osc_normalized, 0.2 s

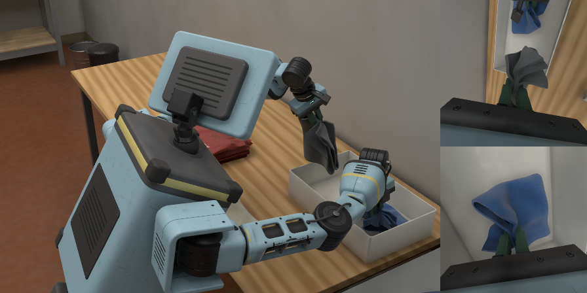R 706 -78 64, 22 2 -98, 97 11 22, 10. L 614 142 287, 43 1 -90, -90 -2 -43, 10. Base. Camera -221 -1114 1085, 32 80 -51, 92 -38 -2

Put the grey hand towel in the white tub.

[-0.034, 0.005, 0.012, 0.011, -0.069, 0.029, 1.00, 0.000, 0.000, 0.000, 0.000, 0.000, 0.000, 0.99, 0.000, 0.000, 0.000]
